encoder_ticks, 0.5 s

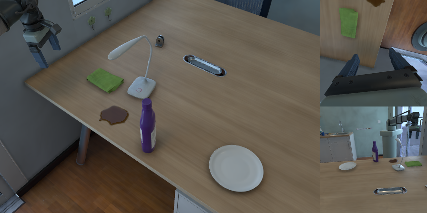R joints 38 97 131 141 -3 -92 -106, 658 -495 872, 3 -9 -100, -92 38 -7, 87. Camera -239 -762 1525, 67 -10 -74, -15 -99 0
2485,3148,131,141,2016,1002,838,87

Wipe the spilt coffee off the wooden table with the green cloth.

2497,3111,140,150,1998,1122,646,80
